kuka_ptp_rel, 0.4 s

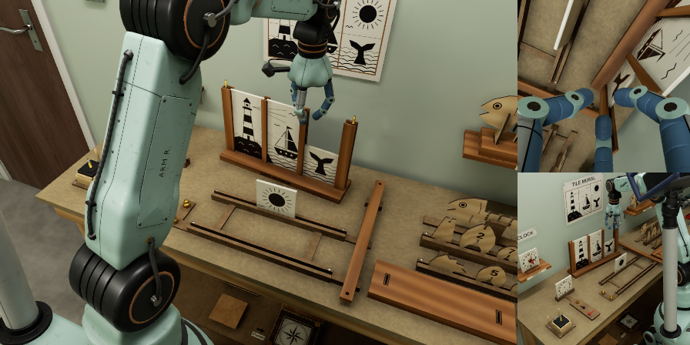R joints 13 14 85 3 71 -11, 477 -107 266, 0 0 -100, 100 -5 0, 25, tips 0 -20 146, 18 10 147, -18 10 146. Torso joints 201. Base. Camera -248 -314 754, 68 31 -66, 40 -91 -1

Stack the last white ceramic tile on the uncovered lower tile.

PTP_REL {A1 -2.87, A2 -7.41, A3 20.95, A4 -0.38, A5 -13.85, A6 0.91}
GRIP(29.0)
SET_thumb({thumb_x 0.0, thumb_y -2.4, thumb_z 0.6})
SET_index({index_x 1.3, index_y 0.8, index_z 0.0})
SET_middle({middle_x -0.9, middle_y 0.9, middle_z 0.0})
